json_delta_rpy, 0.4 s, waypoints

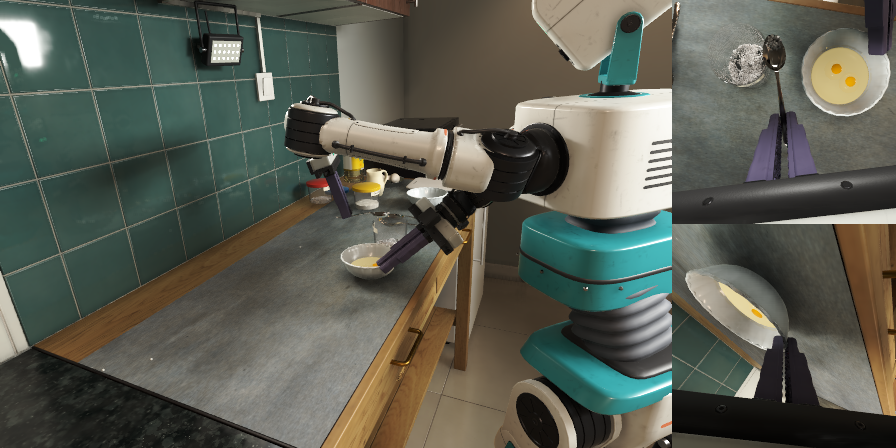R 290 332 50, 18 79 -59, -91 -9 -40, 5. L 480 350 122, -12 -28 -95, -90 44 -1, 8. Camera -477 681 456, 90 -28 -34, -32 -94 -6

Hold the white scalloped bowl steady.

{"right": {"position": {"x": 0.0, "y": 0.0, "z": 0.3}, "rotation": {"roll": 0.1, "pitch": -0.1, "yaw": 0.0}, "grip": 0.00}, "left": {"position": {"x": -60.6, "y": 57.8, "z": -16.0}, "rotation": {"roll": -0.7, "pitch": 0.9, "yaw": 8.3}, "grip": 0.00}}
